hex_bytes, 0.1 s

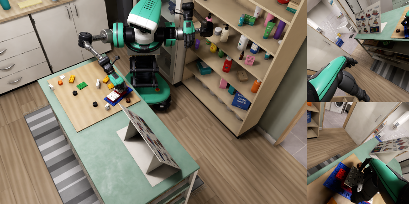R -206 1347 1209, 1 100 0, 77 -1 -63, 36, tips 15 12 112, 15 81 112, 6 45 63, -11 43 56, -22 42 51. L 230 1133 1452, 0 100 -1, -7 1 100, 96, tips 15 12 123, 21 -106 124, 4 -106 125, -13 -107 122, -28 -104 102. Base. Camera 1412, 1 78 63, 100 -1 0

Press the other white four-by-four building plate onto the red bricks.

7F07F484D83C843802C9F800800800800800800800800800800800800800800800800800800800800800000800800800800800800800800800800800800800800800800800800
